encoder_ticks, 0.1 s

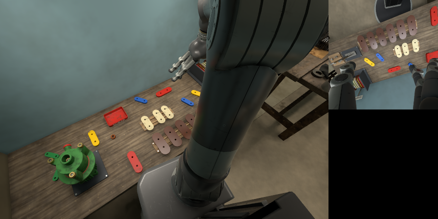R joints 30 7 0 107 -22 78 -130, 460 -233 359, 0 0 -100, 21 98 0, 151, tips 0 -89 177, 30 121 160, 0 85 180, -30 121 160. Torso joints 794. Base. Head -23 55. Camera 7 128 852, 53 -22 -82, -39 -92 0
2388,2129,2044,3261,1796,2940,567,151,0,-89,177,30,121,160,0,85,180,-30,121,160,794,0,0,2048,1788,2673

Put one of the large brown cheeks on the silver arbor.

2364,2111,2044,3371,1838,2827,768,132,0,-86,178,30,122,160,0,79,181,-30,122,160,794,0,0,2048,1788,2673
